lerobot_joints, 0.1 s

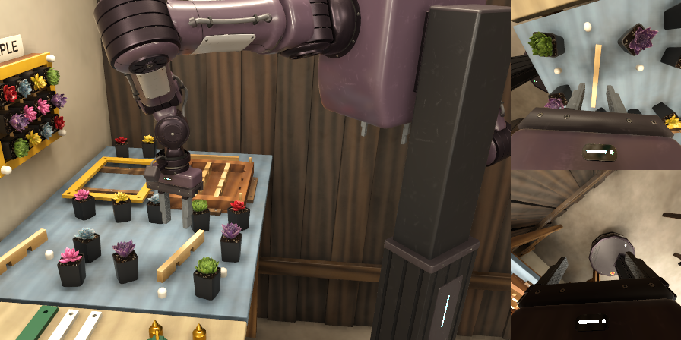R joints -29 6 10 140 24 -114 41, 277 -303 973, 0 -1 -100, -93 -36 0, 110. L joints 69 99 -103 127 -60 -17 55, 254 387 914, 0 0 -100, 85 52 0, 40. Torso joints 831. Base. Camera -551 764 1411, 74 -54 -40, -58 -81 2
{"right_j1.pos": -28.8, "right_j2.pos": 6.0, "right_j3.pos": 9.7, "right_j4.pos": 140.3, "right_j5.pos": 24.1, "right_j6.pos": -114.2, "right_j7.pos": 40.9, "right_grip.pos": 100, "left_j1.pos": 69.1, "left_j2.pos": 98.8, "left_j3.pos": -103.2, "left_j4.pos": 127.0, "left_j5.pos": -60.0, "left_j6.pos": -16.9, "left_j7.pos": 54.8, "left_grip.pos": 37, "t1.pos": 831.1, "forward.pos": 0.0, "left.pos": 0.0, "turn_left.pos": 0.0}

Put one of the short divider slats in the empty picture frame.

{"right_j1.pos": -28.9, "right_j2.pos": 5.9, "right_j3.pos": 9.7, "right_j4.pos": 140.4, "right_j5.pos": 24.2, "right_j6.pos": -114.1, "right_j7.pos": 40.8, "right_grip.pos": 100, "left_j1.pos": 65.2, "left_j2.pos": 91.7, "left_j3.pos": -106.6, "left_j4.pos": 122.2, "left_j5.pos": -52.8, "left_j6.pos": -20.0, "left_j7.pos": 55.1, "left_grip.pos": 37, "t1.pos": 831.1, "forward.pos": 0.3, "left.pos": 0.0, "turn_left.pos": 0.0}
